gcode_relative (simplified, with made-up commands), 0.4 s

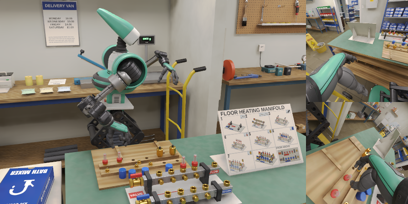R -98 -516 118, 0 0 -100, 97 26 0, 44, tips 15 18 124, 24 76 125, 6 77 126, -10 40 66, -21 39 59. L 336 22 263, -39 -38 -84, -66 75 -3, 96, tips 15 12 123, 21 -106 124, 4 -106 125, -13 -107 122, -28 -104 102. Base. Camera -313 -1709 724, 29 90 -31, 95 -30 1

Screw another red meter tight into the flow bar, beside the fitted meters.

T1 G91 G1 X-1.2 Y-1.4 Z-28.9 A0.0 B0.0 C0.0 S31.3
T1 M100 (thumb) 0.7 6.3 -0.2
T1 M100 (index) -0.5 -7.4 0.0
T1 M100 (middle) 0.0 -8.2 -0.4
